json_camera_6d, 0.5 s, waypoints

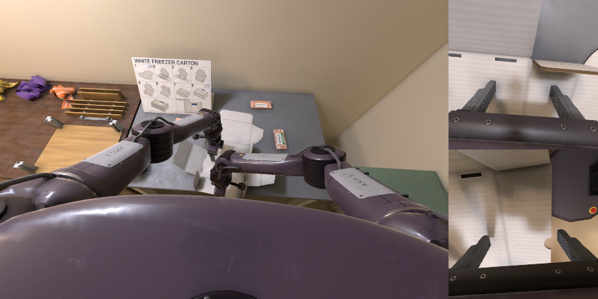R -8 180 820, 2 38 93, -20 91 -37, 110. L -49 12 916, 0 45 89, 20 -87 45, 88. Base. Camera 836, 0 -46 -89
{"right": {"position": [-0.008, 0.180, 0.820], "rotation": [0.979, 0.180, -0.091, -0.201, 0.908, -0.368], "gripper": 0.110}, "left": {"position": [-0.049, 0.012, 0.916], "rotation": [-0.980, -0.178, 0.088, 0.198, -0.873, 0.446], "gripper": 0.088}, "base": [0.000, 0.000, 0.000]}

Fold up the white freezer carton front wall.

{"right": {"position": [0.006, 0.182, 0.821], "rotation": [0.980, 0.180, -0.090, -0.201, 0.907, -0.370], "gripper": 0.110}, "left": {"position": [-0.049, 0.020, 0.923], "rotation": [-0.980, -0.178, 0.090, 0.200, -0.873, 0.444], "gripper": 0.089}, "base": [0.000, 0.000, 0.000]}
